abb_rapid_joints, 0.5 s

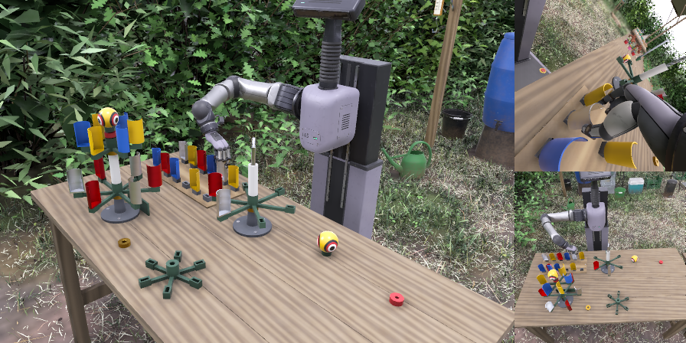R joints 114 88 62 121 -59 -67 -64, 357 -206 90, 0 0 -100, 1 100 0, 26, tips 13 12 105, 13 64 106, 5 37 62, -9 34 55. Torso joints 674. Base. Camera 1212 907 686, -62 -67 -41, -74 67 2
MoveAbsJ [113.9,87.7,61.9,121.1,-58.7,-67.0,-64.4], vmax, fine, tool0;
g_MoveTo 26.0;
Set_thumb [12.8,12.1,104.6];
Set_index [12.6,64.5,105.6];
Set_middle [5.3,36.8,62.3];
Set_ring [-8.5,33.6,55.5];
Set_torso [673.8];
Set_base [0.0,0.0,0.0];

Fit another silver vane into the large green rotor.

MoveAbsJ [118.3,87.6,65.4,121.0,-55.7,-72.6,-60.6], vmax, fine, tool0;
g_MoveTo 8.7;
Set_thumb [13.7,29.2,101.5];
Set_index [14.6,48.0,102.3];
Set_middle [5.4,36.9,57.6];
Set_ring [-8.5,33.7,51.0];
